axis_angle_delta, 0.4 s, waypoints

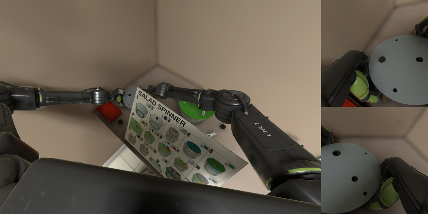R 551 158 -2, -6 30 -95, 97 26 2, 29, tips 16 16 107, 16 77 108, 6 44 75, -10 40 66, -21 40 59. L 510 305 -2, 10 -28 -96, -97 -25 -3, 29, tips 15 -16 107, 16 -78 108, 6 -43 75, -10 -40 66, -22 -39 60. Base. Head 9 56. Camera 93 13 603, 55 8 -83, 15 -99 0

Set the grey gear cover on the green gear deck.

right position: 0.0 0.3 0.6; rotation: 0.05 -0.99 -0.09 0.1; gripper: 2.9; thumb: 0.0 0.0 -0.1; index: -0.1 0.1 0.0; middle: 0.0 0.0 0.0; ring: 0.0 0.0 0.0; little: 0.0 0.0 0.0
left position: 0.2 -0.2 0.5; rotation: -0.60 -0.70 -0.40 0.4; gripper: 2.9; thumb: 0.0 0.1 0.0; index: 0.0 0.0 0.0; middle: 0.0 0.0 0.0; ring: 0.0 0.0 0.0; little: 0.0 0.0 -0.1
base: 0.0 0.0 0.0
head: 0.3 -0.1
